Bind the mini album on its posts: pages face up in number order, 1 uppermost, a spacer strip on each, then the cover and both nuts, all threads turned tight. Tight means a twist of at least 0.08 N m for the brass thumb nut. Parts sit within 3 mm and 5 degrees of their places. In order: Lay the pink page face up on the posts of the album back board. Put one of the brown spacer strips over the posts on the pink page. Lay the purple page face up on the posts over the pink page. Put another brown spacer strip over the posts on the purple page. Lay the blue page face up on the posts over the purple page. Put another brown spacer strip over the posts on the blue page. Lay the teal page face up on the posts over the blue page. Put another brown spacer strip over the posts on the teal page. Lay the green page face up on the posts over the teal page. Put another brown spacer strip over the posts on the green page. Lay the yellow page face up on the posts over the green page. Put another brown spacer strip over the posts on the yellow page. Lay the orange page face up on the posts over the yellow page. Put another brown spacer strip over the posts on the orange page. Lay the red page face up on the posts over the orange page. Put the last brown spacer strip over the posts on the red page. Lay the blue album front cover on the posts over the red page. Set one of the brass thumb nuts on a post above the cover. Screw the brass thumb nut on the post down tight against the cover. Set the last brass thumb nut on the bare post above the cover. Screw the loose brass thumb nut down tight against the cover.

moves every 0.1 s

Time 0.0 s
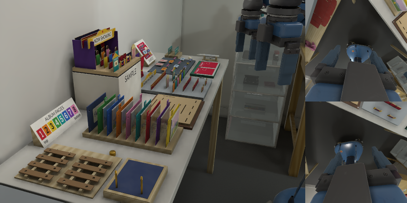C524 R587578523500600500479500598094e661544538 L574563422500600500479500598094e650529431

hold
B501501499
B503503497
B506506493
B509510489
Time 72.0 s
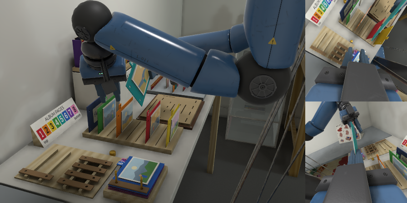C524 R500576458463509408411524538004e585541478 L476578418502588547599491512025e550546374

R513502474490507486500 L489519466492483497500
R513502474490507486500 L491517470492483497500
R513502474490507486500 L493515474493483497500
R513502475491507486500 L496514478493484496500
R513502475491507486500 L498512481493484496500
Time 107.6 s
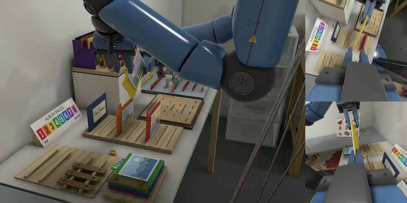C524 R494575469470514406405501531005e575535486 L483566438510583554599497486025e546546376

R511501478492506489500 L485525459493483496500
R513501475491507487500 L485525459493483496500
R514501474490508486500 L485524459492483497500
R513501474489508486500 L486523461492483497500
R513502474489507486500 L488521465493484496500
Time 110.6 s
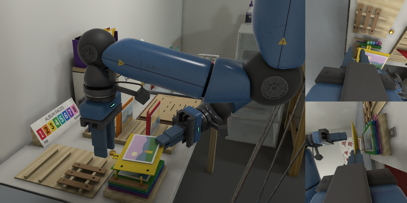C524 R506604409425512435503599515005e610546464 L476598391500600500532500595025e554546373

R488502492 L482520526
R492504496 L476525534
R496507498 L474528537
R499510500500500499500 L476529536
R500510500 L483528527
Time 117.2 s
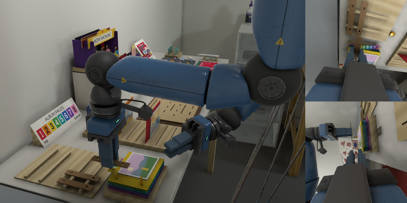C524 R512610412421509439498598517013e610546464 L479609395500600501532499595017e556546372

L518501484
L509501492
hold
hold
hold
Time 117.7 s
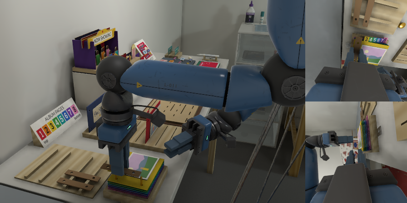C524 R512610412421509439498599517013e610546464 L485609391500600500532500595017e562545371

hold
hold
hold
hold
L506500497
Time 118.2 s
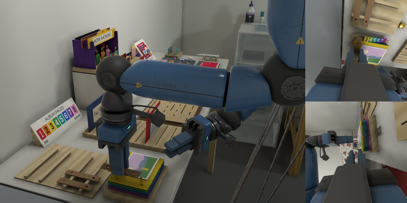C524 R512610412421509439498599517013e610546464 L485609390500600500532500595017e562545371

L511500495
L511499496
L508500497
L504504499
L501508500
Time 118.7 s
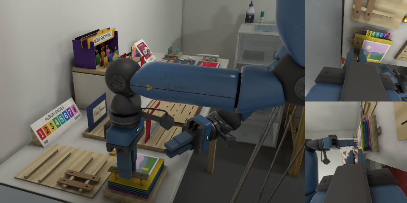C524 R512610412421509439498598517013e610546464 L489611389500600500532500595017e566544370

L500509500
L500508500
hold
L500501500
hold
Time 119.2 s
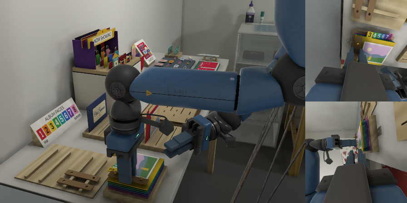C524 R512610412421509439498598517013e610546464 L489614389500600500532500595017e566544370

hold
L500502500
L500505500500501500510
L500504500500501500509
hold
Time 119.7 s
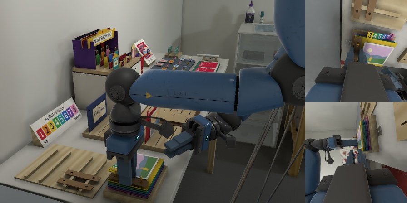C524 R512610412421509439498599517013e610546464 L489615389500600500532500595017e566544370

hold
hold
hold
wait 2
R502491502502499502505 L500489500500501500500
R504481505504497505500 L500479502500503500500
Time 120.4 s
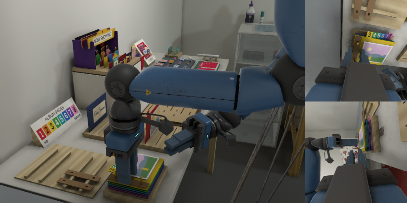C524 R513607413422508438495598519013e612546464 L489612389500600500534500594026e566544370

R507469510506495509500 L500475510500509501500
R508459513508494512500 L499476519499515501500
R507458515509493513500 L498481525499518500500
R505461517510493513500 L497488529500519500500
R502469520510493513500 L496491530500518500500
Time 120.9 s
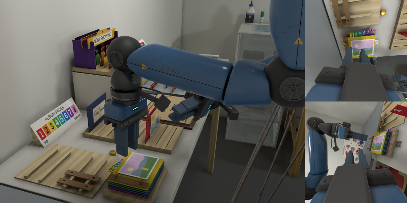C524 R516587421429503429470590533018e626544465 L488602401499600499560501580026e562545369

R499476522509493513500 L496492529500518500490
R496481524509492513500 L496492529500519501500
R494485526510492513500 L497491529500519501500
R493489529510493513500 L497491530500518500500
R492492530509493512500 L497492530500518500500
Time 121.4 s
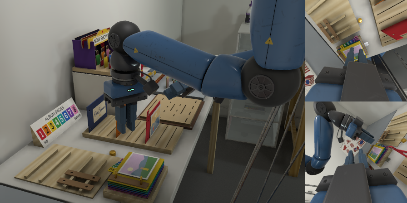C524 R514578436440500420445572542018e620545461 L486597418498600499584502554016e553546372

R491494531509493512500 L497492530500518501500
R490495532510493513500 L497493530500518501500
R489496531510493513500 L497493531500519500500
R489496531510493513500 L497494531500519500500
R490496531510492512500 L497495532500518500500
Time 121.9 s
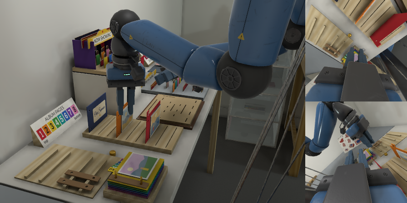C524 R508576454451502413423547544018e603545468 L484593435496600500598504520016e545545380

R490496532509492512500 L497496533500518500500
R490496532509493513500 L497497534501518501500
R490497532510493513500 L497498534501518501500
R490497531510493512500 L497498534500519501500
R490497531510493512500 L497500534500518501500
